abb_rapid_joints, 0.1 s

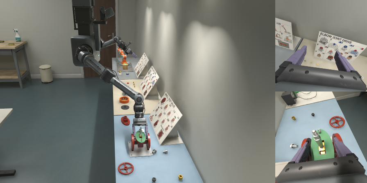R joints 70 41 -112 45 -53 -36 -1, 570 -632 932, 16 -73 -67, -98 -22 0, 81. L joints -44 55 63 133 -68 -34 -72, 393 545 1209, 72 26 -64, 34 -94 0, 94. Torso joints 567. Base. Camera 638 -1880 1856, -7 91 -42, 100 9 3
T_ROB_R: MoveAbsJ [70.0,40.5,-112.1,44.9,-52.9,-36.0,-1.2], vmax, fine, tool0;
T_ROB_R: g_MoveTo 81.3;
T_ROB_L: MoveAbsJ [-43.7,55.0,62.7,133.2,-68.5,-33.5,-72.0], vmax, fine, tool0;
T_ROB_L: g_MoveTo 94.0;
Set_torso [566.9];
Set_base [0.0,0.0,0.0];

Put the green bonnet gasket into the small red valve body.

T_ROB_R: MoveAbsJ [70.2,40.7,-112.1,45.2,-53.1,-36.1,-1.1], vmax, fine, tool0;
Set_base [0.0,-0.1,0.0];
